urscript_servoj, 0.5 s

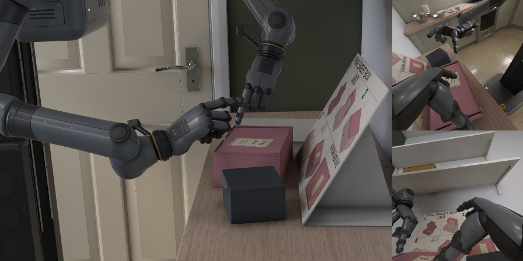R joints -35 12 5 112 148 -37 -92, 434 -201 166, 73 63 -26, 56 -34 76, 77, tips 29 -20 119, 29 105 124, 6 44 75, -13 40 66. L joints 93 34 -126 75 -21 48 107, 477 17 141, -29 25 -93, 11 97 23, 76, tips 17 13 122, 30 -115 120, 6 -44 75, -13 -40 67. Torso joints 827. Base. Camera 495 -1452 506, -10 96 -27, 100 8 -5
servoj([-0.6035, 0.2179, 0.0813, 1.9496, 2.5785, -0.6514, -1.6143]) # right
rq_move(50) # right
set_thumb([0.029, -0.020, 0.119]) # right
set_index([0.029, 0.105, 0.124]) # right
set_middle([0.006, 0.044, 0.075]) # right
set_ring([-0.013, 0.040, 0.066]) # right
servoj([1.6237, 0.5919, -2.2035, 1.3080, -0.3734, 0.8450, 1.8591]) # left
rq_move(54) # left
set_thumb([0.017, 0.013, 0.122]) # left
set_index([0.030, -0.115, 0.120]) # left
set_middle([0.006, -0.044, 0.075]) # left
set_ring([-0.013, -0.040, 0.067]) # left
set_torso([0.827])
set_base([0.000, 0.000, 0.0000])

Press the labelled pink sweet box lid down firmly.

servoj([-0.7260, 0.2126, 0.1351, 2.1014, 2.5412, -0.6588, -1.5216]) # right
rq_move(66) # right
set_thumb([0.017, -0.013, 0.121]) # right
set_index([0.029, 0.105, 0.123]) # right
servoj([1.8064, 0.8412, -2.2350, 1.6704, -0.4493, 0.8068, 1.9456]) # left
rq_move(67) # left
set_index([0.028, -0.105, 0.124]) # left
set_base([0.000, 0.000, 0.0006])
